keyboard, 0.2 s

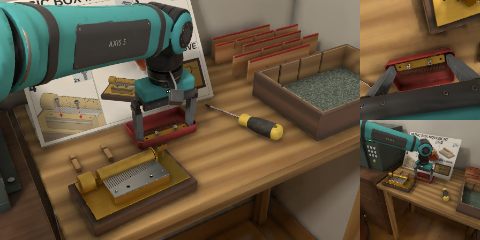R -40 496 702, -3 100 7, -88 0 -48, 107. Camera 524, -1 56 83, 100 2 0

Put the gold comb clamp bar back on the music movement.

> f1
